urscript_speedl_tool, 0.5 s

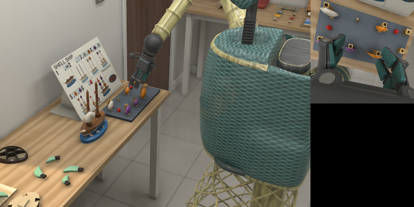R -64 992 1923, -31 94 14, 42 1 91, 79. Base. Camera 1134, 1 50 86, 100 -2 0

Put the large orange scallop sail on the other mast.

speedl(in_tool([-0.031, 0.103, 0.065, 0.03, -0.05, -0.04]), a=5)
rq_move(75)
set_base([0.000, 0.000, 0.000])
